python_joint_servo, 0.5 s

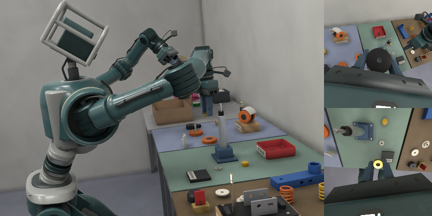R joints 112 34 -95 92 -71 96 -127, 472 -141 220, 0 0 -100, 10 -100 0, 25. L joints 103 42 -64 109 87 -81 33, 483 85 357, 56 -44 -70, -62 -79 0, 52. Torso joints 267. Base. Camera -45 -1345 539, 27 94 -21, 95 -30 -11
right.servo_j([1.952, 0.590, -1.666, 1.608, -1.246, 1.677, -2.219])
right.gripper.move(0.025)
left.servo_j([1.797, 0.735, -1.117, 1.910, 1.523, -1.407, 0.575])
left.gripper.move(0.052)
torso.move(0.267)
base.move(0.000, 0.000, 0.000)

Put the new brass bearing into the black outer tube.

right.servo_j([1.952, 0.230, -1.638, 1.020, -1.257, 1.771, -2.436])
right.gripper.move(0.000)
left.servo_j([1.802, 0.735, -1.114, 1.910, 1.527, -1.411, 0.576])
left.gripper.move(0.042)
